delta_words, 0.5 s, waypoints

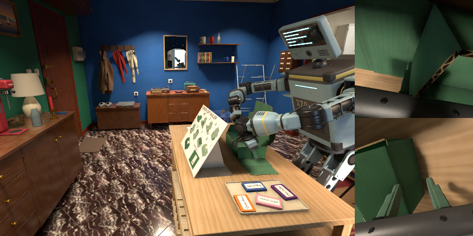R 408 445 1261, 2 87 -50, -3 50 87, 47. L 436 513 993, 43 90 1, -3 0 100, 2. Base. Camera 1351, 0 28 96, 100 1 0

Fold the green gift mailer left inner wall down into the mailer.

R left 1 down 6 near 26 tipaway 2 open 9 L right 3 down 13 tipright 3 close 2 B500500500
